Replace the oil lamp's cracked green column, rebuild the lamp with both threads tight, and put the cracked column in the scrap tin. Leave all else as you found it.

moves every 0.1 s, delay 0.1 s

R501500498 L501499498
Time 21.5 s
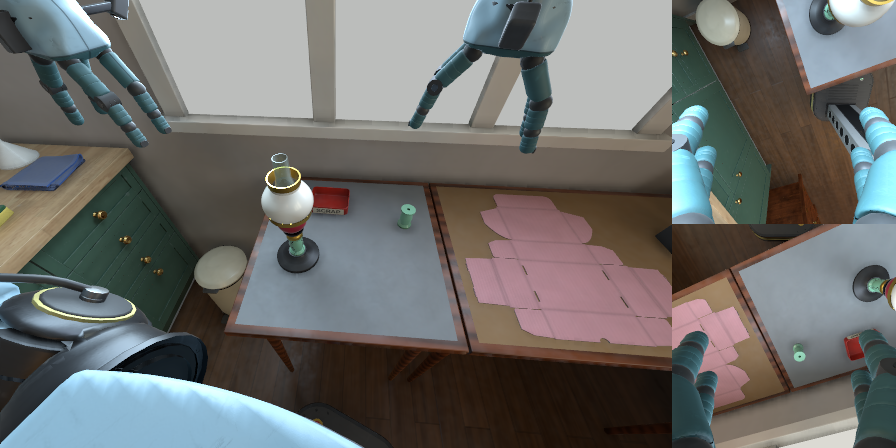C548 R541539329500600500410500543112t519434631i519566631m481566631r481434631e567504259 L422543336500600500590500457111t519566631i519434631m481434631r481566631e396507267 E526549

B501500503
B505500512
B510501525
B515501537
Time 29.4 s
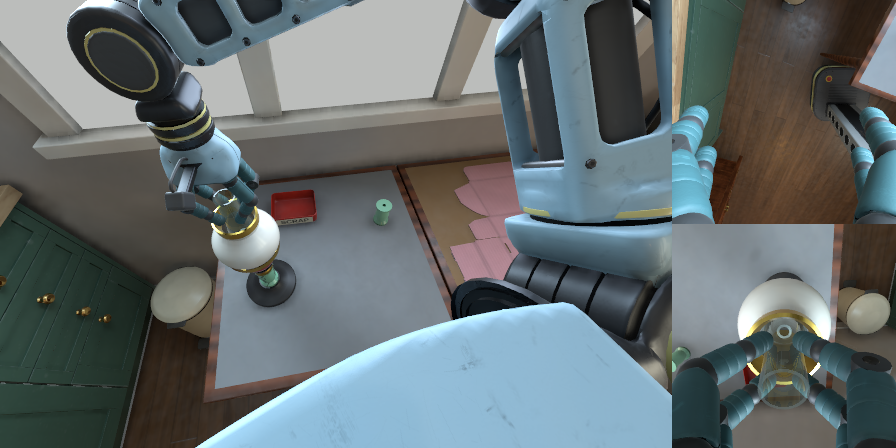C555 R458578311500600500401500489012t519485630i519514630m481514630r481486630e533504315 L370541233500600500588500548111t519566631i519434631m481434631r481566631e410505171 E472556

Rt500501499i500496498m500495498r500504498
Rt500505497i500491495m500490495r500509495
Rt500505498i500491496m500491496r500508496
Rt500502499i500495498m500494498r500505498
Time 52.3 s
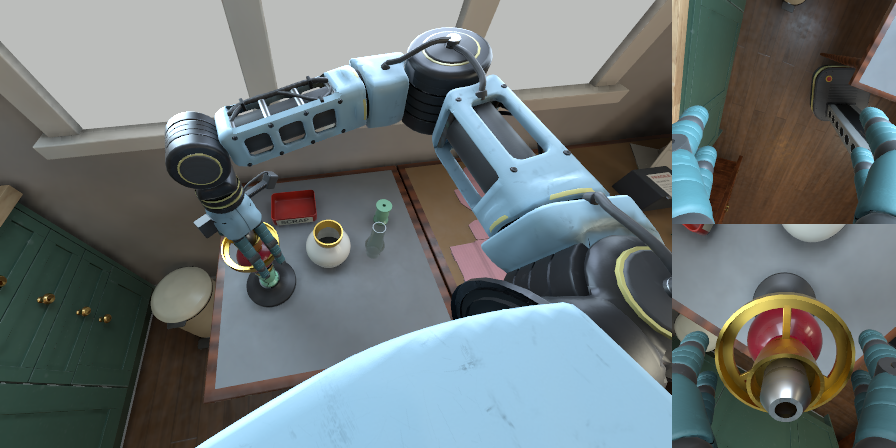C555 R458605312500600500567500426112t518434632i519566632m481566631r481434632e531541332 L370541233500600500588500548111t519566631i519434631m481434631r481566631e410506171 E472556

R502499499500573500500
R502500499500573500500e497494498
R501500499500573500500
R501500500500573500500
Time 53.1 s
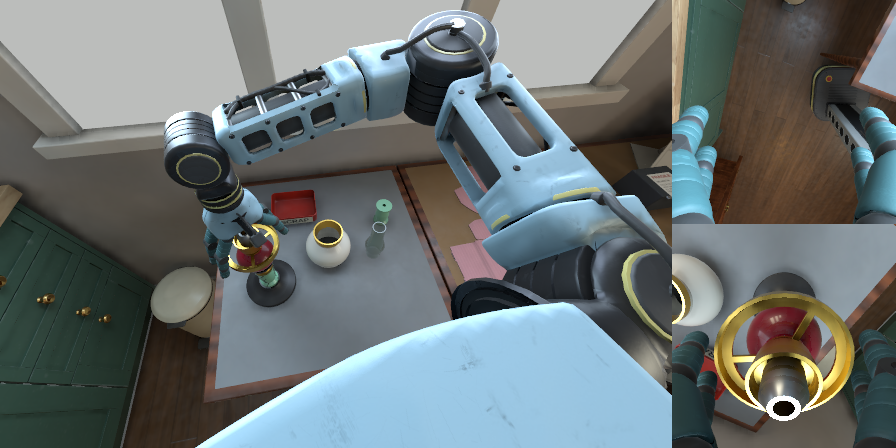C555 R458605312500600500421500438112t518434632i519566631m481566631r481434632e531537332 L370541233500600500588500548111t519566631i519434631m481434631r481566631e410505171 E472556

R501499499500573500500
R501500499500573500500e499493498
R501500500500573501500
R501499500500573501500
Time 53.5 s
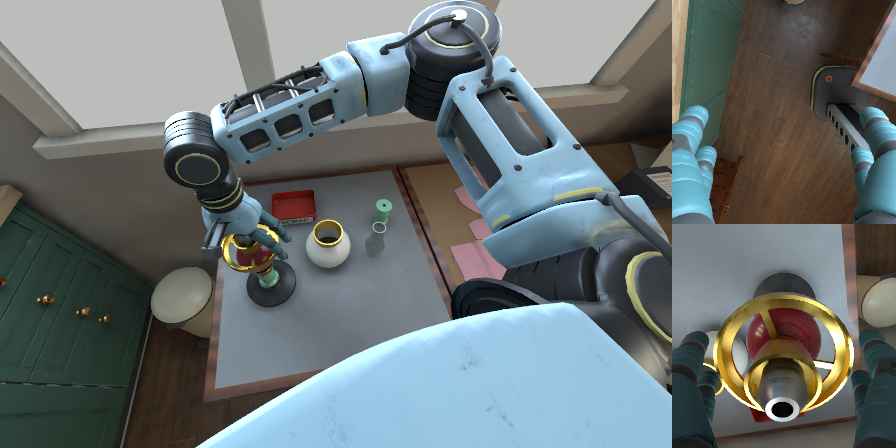C555 R458605312501600500401501516112t518434632i519566631m481566631r481434632e530535331 L370541233500600500588500548111t519566631i519434631m481434631r481566631e410505171 E472556

R502499500500573500500e500491498
R502499499500573500500
R502500499500573500500
R502500499500571500500t500505500i500495500m500495500r500505500e499490497
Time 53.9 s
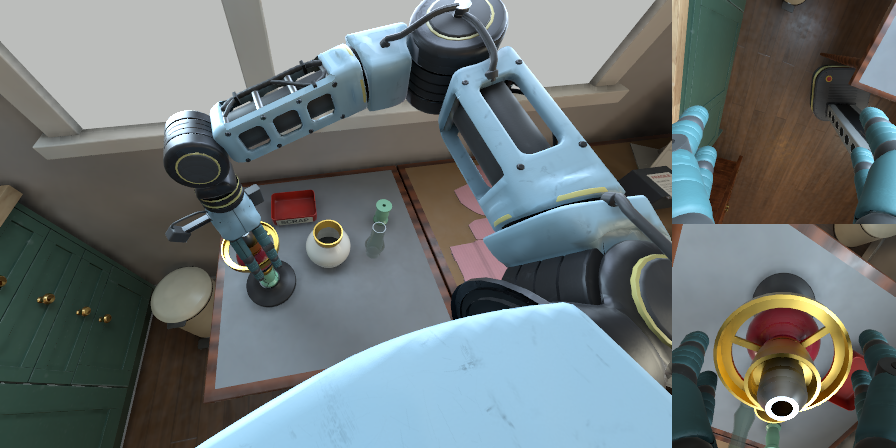C555 R458605312500600500445500583112t518434632i519566631m481566631r481434632e530533330 L370541233500600500588500548111t519566631i519434631m481434631r481566631e410506171 E472556

R501500500500562500500
R501499500501549500500t500510499i500490499m500490499r500510499
R501500500500531500500t500510499i500490499m500489499r500510499
Rt500502500i500499500m500498500r500501500
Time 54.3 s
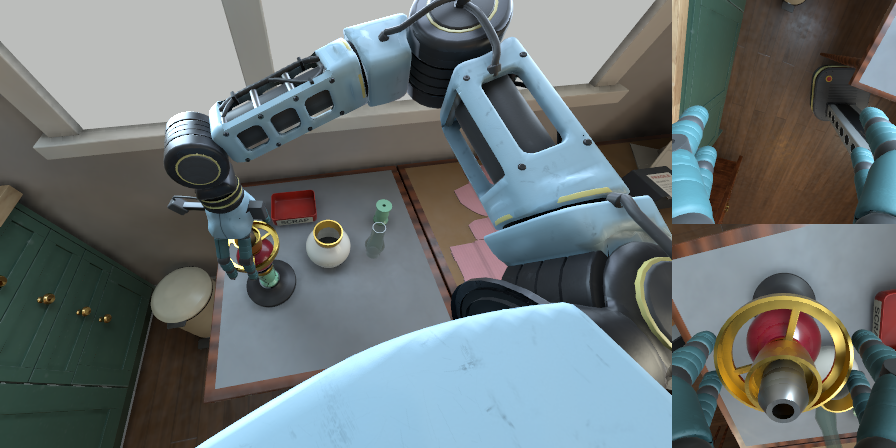C555 R458605312500600500508500600100t518442631i519558631m481559631r481441632e530530329 L370541233500600500588500548111t519566631i519434631m481434631r481566631e410506171 E472556

Rt500505501i500491502m500490502r500509502
R502499500t500512503i500480504m500480504r500520504
Rt500518502i500472502m500472502r500528502
Rm500474502r500527502
hold
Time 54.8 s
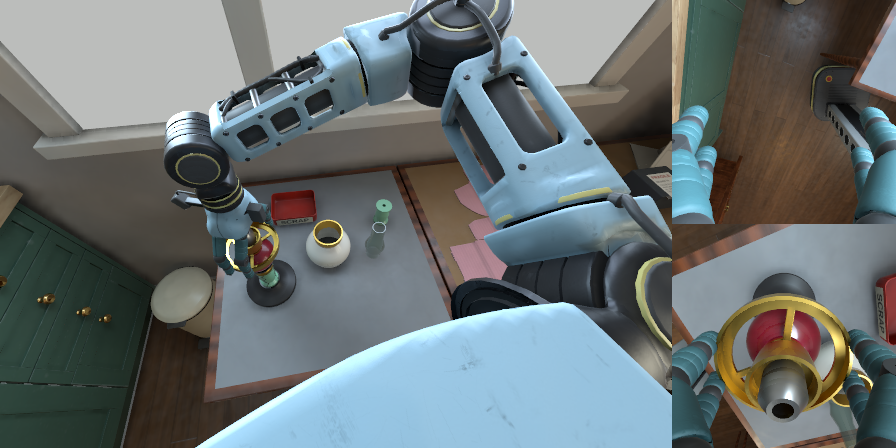C555 R458605312500600500516500599094t519445632i519555632m481555632r481444632e530530329 L370541233500600500588500548111t519566631i519434631m481434631r481566631e410506171 E472556

hold
hold
hold
R503500500
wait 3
R503503500
R503506500500497500500
R503506500500486500500
R503506500500471500500
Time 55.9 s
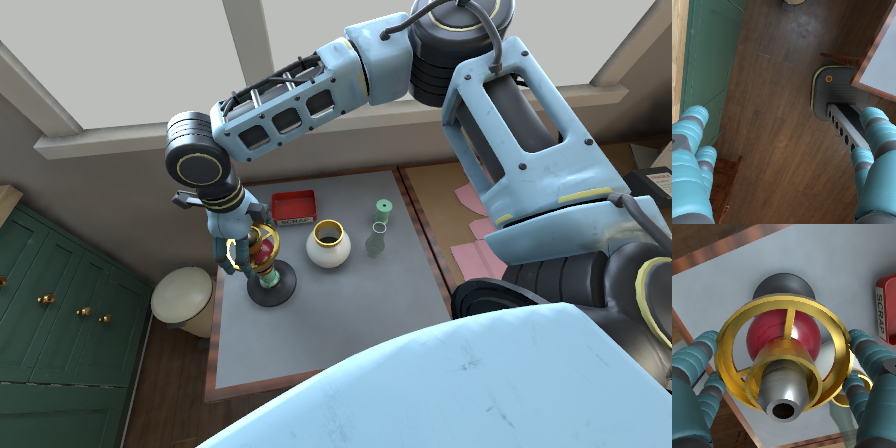C555 R458606312500600500516500599094t519445632i519555632m481555632r481444632e530530330 L370541233500600500588500548111t519566631i519434631m481434631r481566631e410506171 E472556

R503506500500454500500e500507502
R503506500500440500500e500508502
R503506500500432500500e500509502
R503505500500428500500e501511503
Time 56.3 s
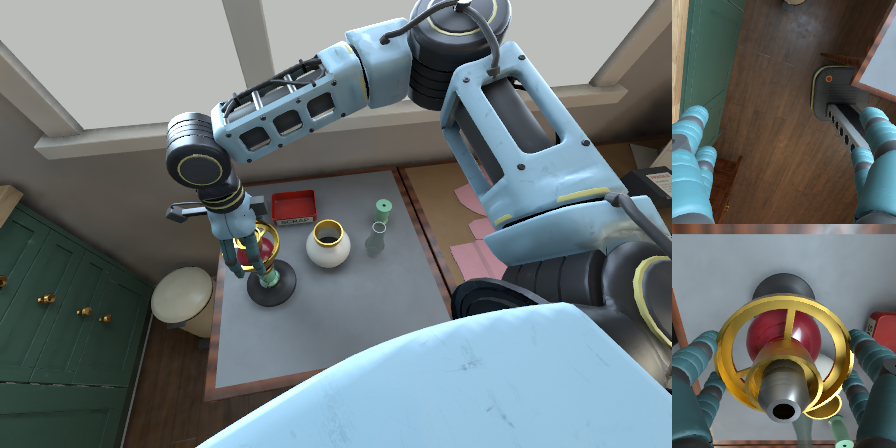C555 R458606312500600500482500598094t519445632i519555632m481555632r481444632e530531331 L370541234500600500588500548111t519566631i519434631m481434631r481566631e410506172 E472556

R503505501500427500500e500511503
R503505501500426500500e501510503
R502505501500426500500e499510502
R502505501500426500500e500510502
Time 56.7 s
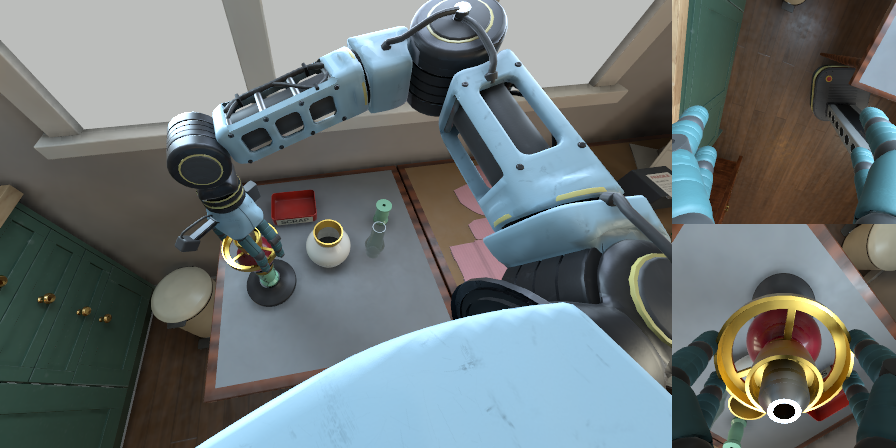C555 R458606312500600500412500548094t519445632i519555632m481555632r481444632e531534331 L370541234500600500588500548111t519566631i519434631m481434631r481566631e410506172 E472556

R502505501500426500500e499511502
R502505501500426500500e500509502
R502505501500426500500e501508502
R502505501500427500500e499507501
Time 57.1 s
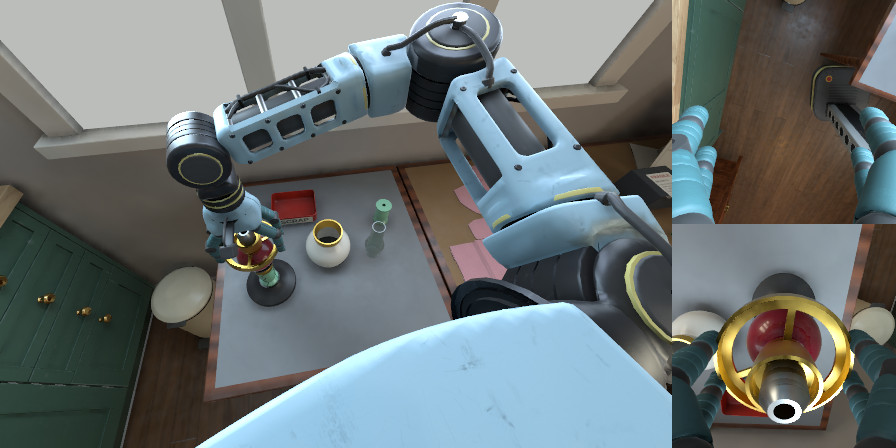C555 R458605312500600500405500468094t519445632i519555632m481555632r481444632e531536332 L370541234500600500588500548111t519566631i519434631m481434631r481566631e410505172 E472556

R502505501500427499500
R502505501500426499500
R502505501500426500500
R502505500500426500500e500507501
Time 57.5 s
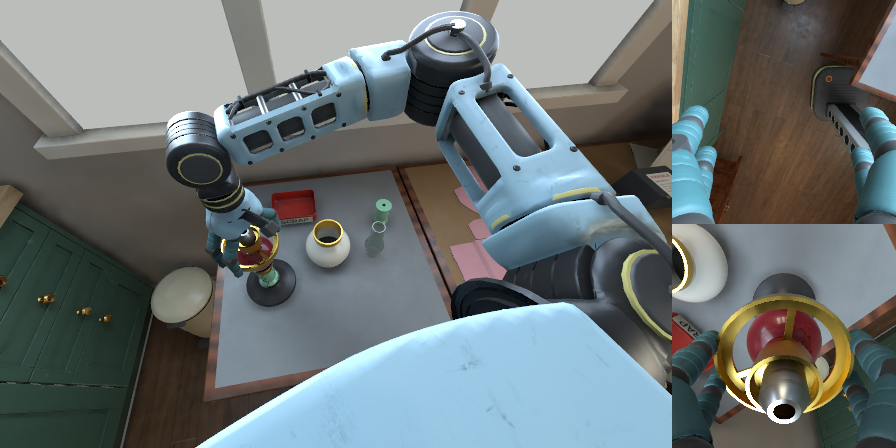C555 R458605312500600500459500409094t519445632i519555632m481555632r481444632e531538332 L370541234500600500588500548111t519566631i519434631m481434631r481566631e410506172 E472556

R502505500500426500500e500506501
R502505500500426500500e498504500
R502505500500426500500e500506501
R502505500500426500500i501475502r501526502e500507501
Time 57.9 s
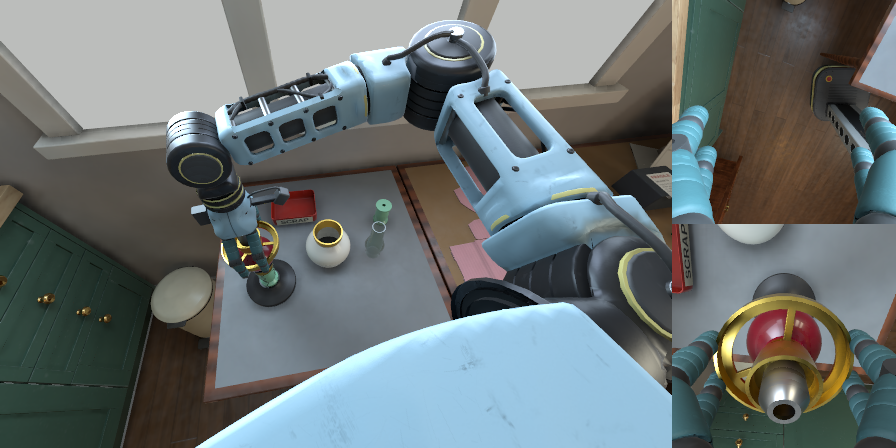C555 R458605312500600500539500408094t519445632i519555632m481555632r481444632e531540333 L370541234500600500588500548111t519566631i519434631m481434631r481566631e410505172 E472556

R502505500500426500500e500507501
R502505500500428500500e498505500
R502505500500438500500
R502505500500451500500t499512502i501481502m501480502r501520502
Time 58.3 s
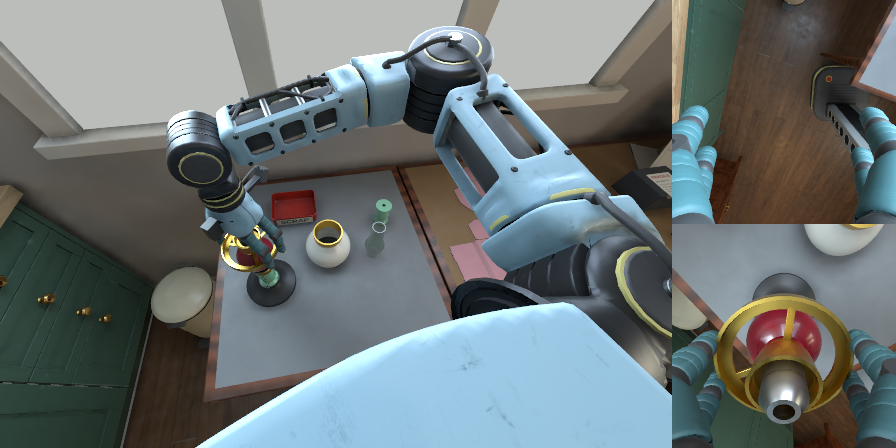C555 R458605312500600500594500466094t519445631i519555632m481555632r481444632e532541333 L370541233500600500588500548111t519566631i519434631m481434631r481566631e410506172 E472556

R502504500500468500500t500504501i500494501m500494501r500507501
R502502500t500499500i500501500m500501500r500499500
R502500500t500497500i500503500m500503500r500497500
R502499499500499500500t500496500i500505500m500505500r500496500
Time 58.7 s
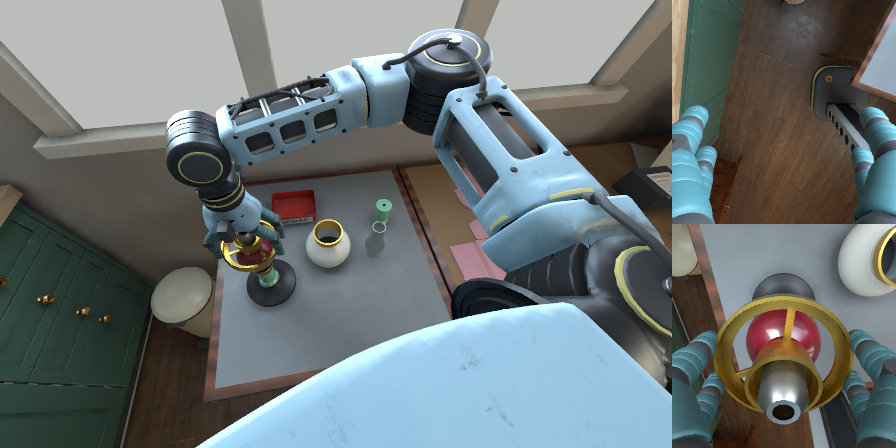C555 R458605312500600500600500509097t519444631i519556632m481556632r481443632e532542333 L370541233500600500588500548111t519566631i519434631m481434631r481566631e410505172 E472556

R502498499500512500500t500491500i500508500m500509500r500493500
R502498499500528500500r500493500
R501499499501546500500t500495500r500495500e498496499
R501499499501559500500
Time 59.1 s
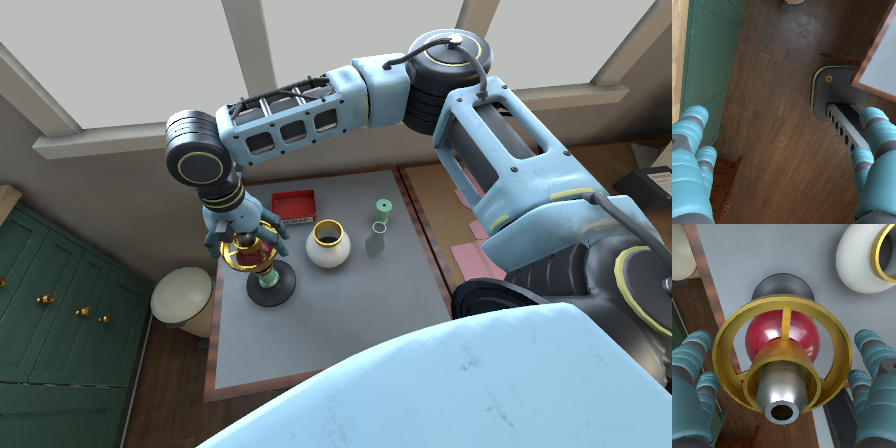C555 R458605312500600500600500499112t519435631i519564632m481564632r481436632e532542332 L370541233500600500588500548111t519566631i519434631m481434631r481566631e410505171 E472556

R501500500500567500500
R501499500500571501500e499494499
R501500500500573500500i500501500
R502499499500573500500
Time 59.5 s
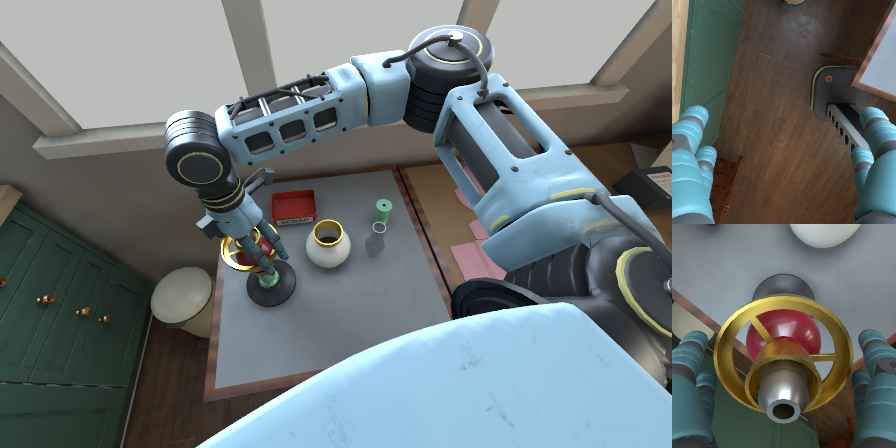C555 R458605312500600500575500434112t519434631i519565632m481566631r481434631e532540332 L370541233500600500588500548111t519566631i519434631m481434631r481566631e410505171 E472556

R502500499500573500500e500494499
R502500499500573500500
R501500500500573500500
R501500500500573500500e498493498
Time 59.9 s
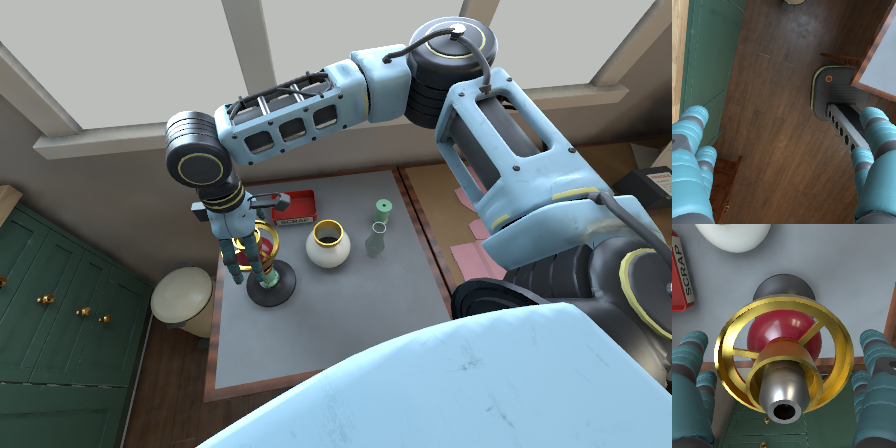C555 R458605312500600500503500400112t519434631i519566632m481566631r481434631e531538332 L370541233500600500588500548111t519566631i519434631m481434631r481566631e410506171 E472556

R501500500500573500500
R502499500500573500500
R501499500500573500500e498493498
R502499500500573500500
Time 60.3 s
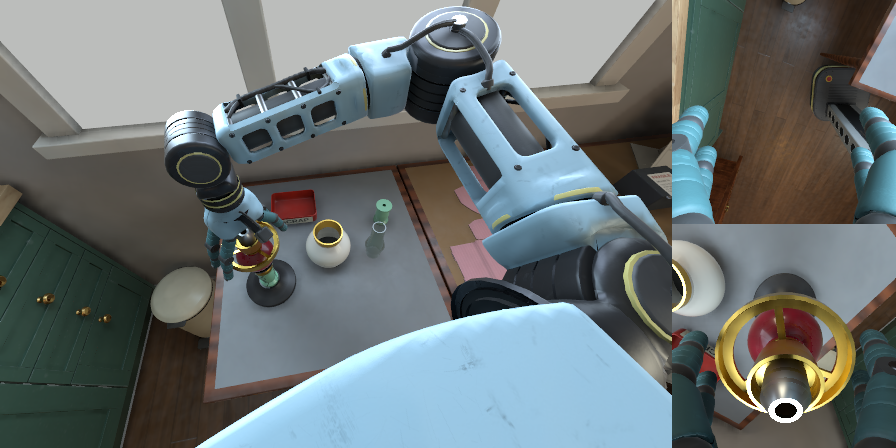C555 R458605312500600500429500430112t519434631i519567632m481566631r481434631e531536332 L370541233500600500588500548111t519566631i519434631m481434631r481566631e410505171 E472556

R502500499500573500500
R501499499500573501500e499492498
R501500499500573501500
R501500500500573500500
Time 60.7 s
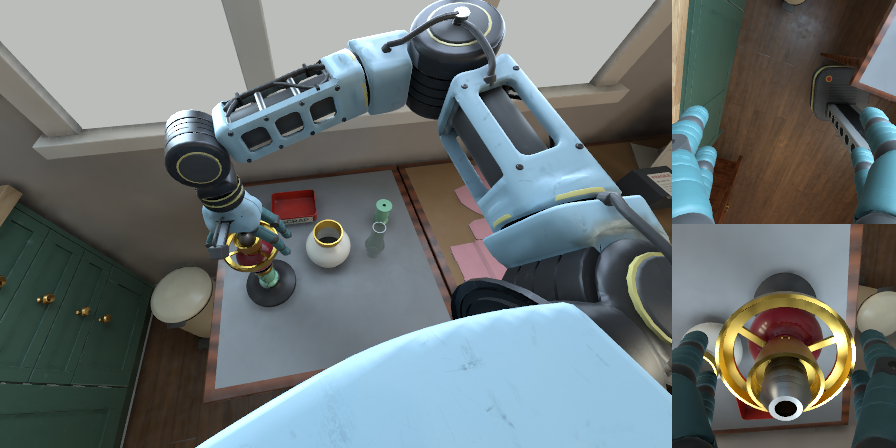C555 R458605312500600500400500504112t519434631i519567632m481566631r481434631e531534331 L370541233500600500588500548111t519566631i519434631m481434631r481566631e410505171 E472556

R502499500500573500500e498490497
R502499500500573500500
R502500499500573500500
R502500499500572500500t500505500i500495500m500495500r500505500e498490496
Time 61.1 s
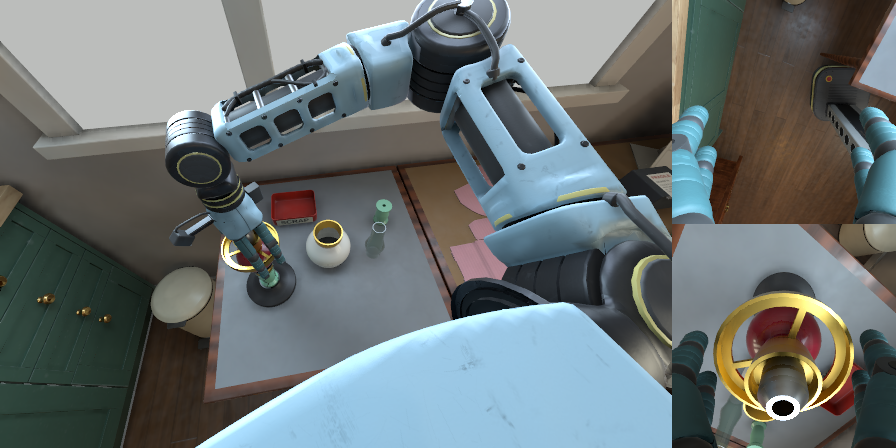C555 R458605312500600500435500576112t519434631i519567632m481566631r481434631e530532330 L370541233500600500588500548111t519566631i519434631m481434631r481566631e410506171 E472556

R501500499500562500500
R501499500501549500500t500510499i500489499m500490499r500510499
R501499500501531500500t500511499i500490499m500490499r500510499
Rt500506500i500495500m500495500r500505500
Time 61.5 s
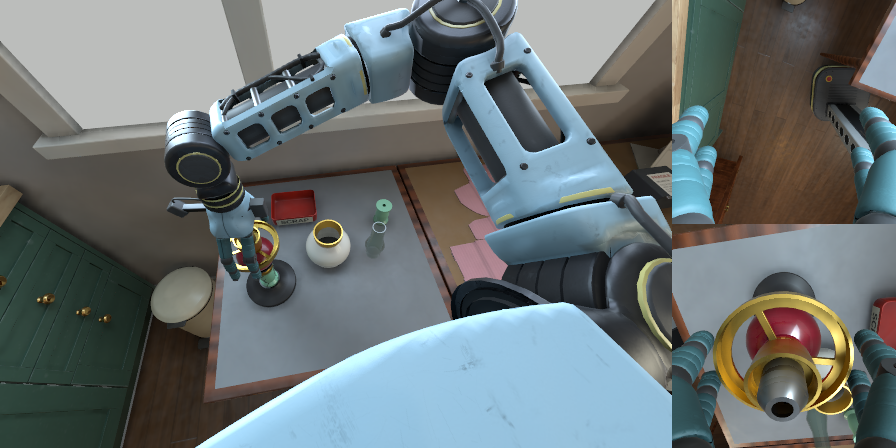C555 R458605312500600500501500600105t519440631i519561632m481561632r481439632e530528329 L370541233500600500588500548111t519566631i519434631m481434631r481566631e410506171 E472556

Rt500503502i500496502m500495502r500505502
R502499500500501501500t500509503i500485504m500485504r500515504
Rt500516503i500474503m500474503r500526503
Rm500476503
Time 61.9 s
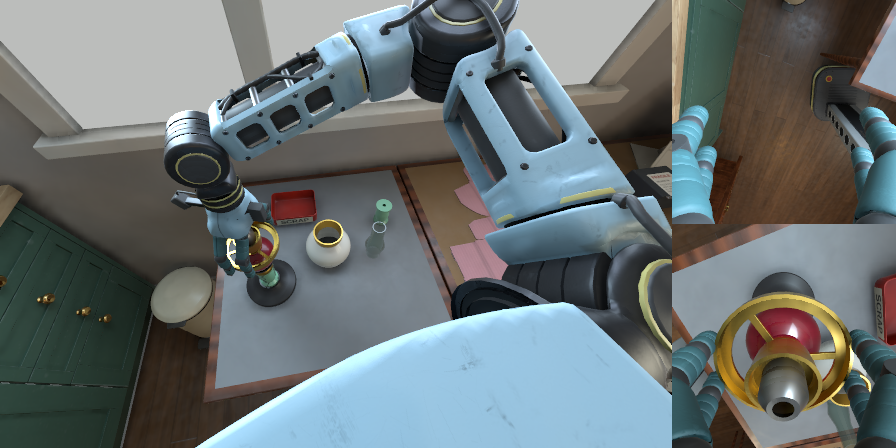C555 R458605312500600500515500599096t519443632i519556632m481556632r481444632e530528329 L370541233500600500588500548111t519566631i519434631m481434631r481566631e410505171 E472556

Rm500477502
Ri500477502r500524502
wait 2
R501503500
R501506500500497500500
R502506500500486500500
R502506500500471500500
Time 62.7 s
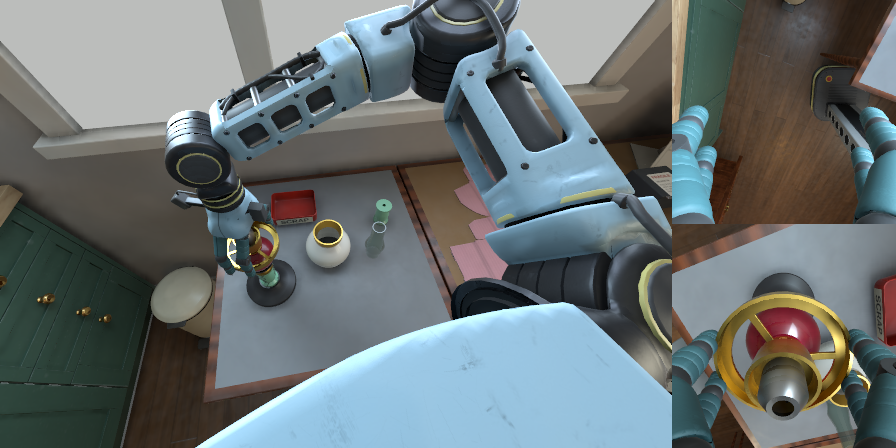C555 R458605312500600500514500599094t519445632i519555633m481555633r481445632e530528329 L370541233500600500588500548111t519566631i519434631m481434631r481566631e410506171 E472556

R501506500500454500500e499508502
R502506500500441500500e500509503
R502506500500432499500e500510503
R502506500500428499500e500510503
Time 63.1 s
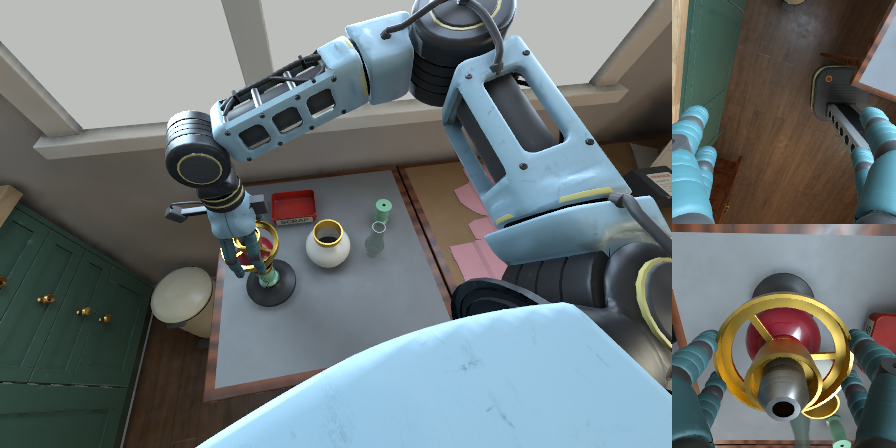C555 R458605312500600501472499596094t519445632i519555633m481555633r481445632e530530330 L370541234500600500588500548111t519566631i519434631m481434631r481566631e409506172 E472556

R502506500500427499500e500512503
R502506500499426500500e500511503
R502505500499426500500
R502506500500426499500
